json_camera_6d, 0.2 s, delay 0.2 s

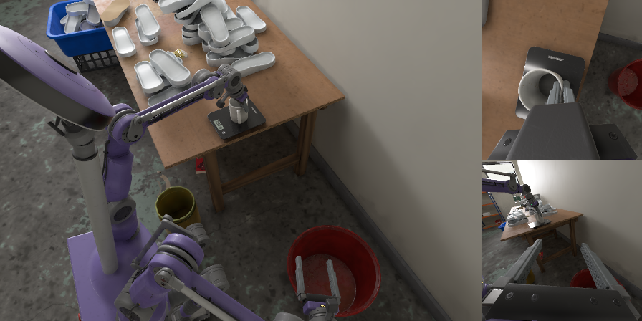R 205 286 954, 2 -70 71, 98 16 13, 80. L 18 -216 1431, 25 35 90, 72 55 -42, 7. Camera 1775, -4 -59 -80
{"right": {"position": [0.205, 0.286, 0.954], "rotation": [0.208, -0.694, -0.690, 0.978, 0.164, 0.129], "gripper": 0.080}, "left": {"position": [0.018, -0.216, 1.431], "rotation": [0.642, -0.758, 0.112, 0.723, 0.552, -0.415], "gripper": 0.007}}

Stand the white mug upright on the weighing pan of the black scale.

{"right": {"position": [0.205, 0.286, 0.954], "rotation": [0.208, -0.694, -0.689, 0.978, 0.164, 0.129], "gripper": 0.080}, "left": {"position": [0.018, -0.215, 1.433], "rotation": [0.640, -0.761, 0.105, 0.724, 0.551, -0.416], "gripper": 0.036}}
